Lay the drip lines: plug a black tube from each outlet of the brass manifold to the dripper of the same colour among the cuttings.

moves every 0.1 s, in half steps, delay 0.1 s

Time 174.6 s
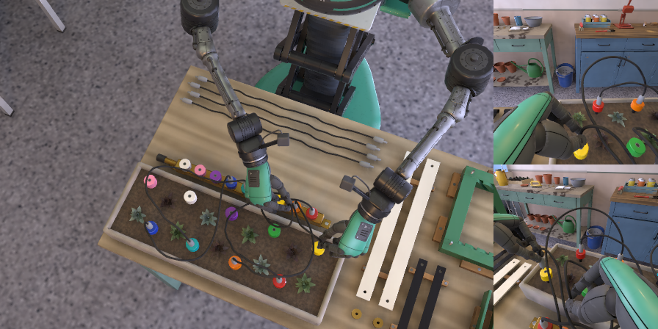C569 R503815343557580481468500405000t515538625i516553626m507544565r490542558l478541553e454775455 L525813318442581509515499599000t516463625i517447626m507456565r490458558l478459552e609775405

R481544546497500493500 L498504505501500506500
R486538532497500493500 L502506499
R491530519498498495500 L503510497
R495522509498498496500 L504512494
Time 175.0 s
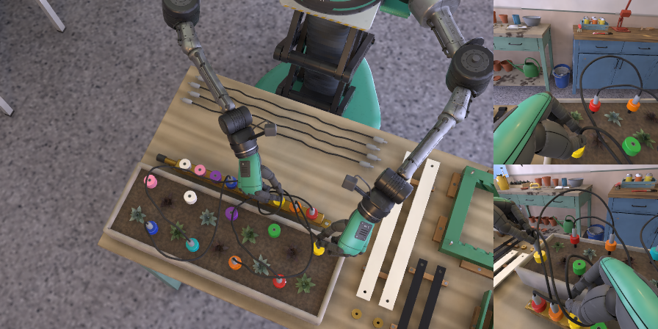C569 R499824352561577479468499405000t515538625i516553626m507545565r490542558l479541552e442778462 L525814319439578510515499599000t516463625i517447626m507456565r490458558l478459552e610776406

R497514503 L504510494
R496510502 L503510497
R496510502 L503516501
R499512503e502498499 L503528503e503506501
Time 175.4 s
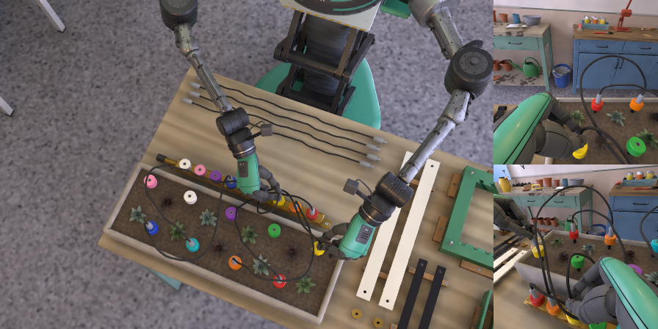C569 R498828353562575479469499405000t515538625i516553626m507545565r490542558l479541552e441780464 L525816318438578510515499599000t516463625i517447626m507456565r490458558l478459552e609777405

R501518502 L503538503500500500500r500500501e502506499
R503528501 L501534502m500500501l500501501
R500540500500500500500m500499501l500500501 Lm500500502r500501501
R498534496501500502500r500500501 Lr500501501l501501502
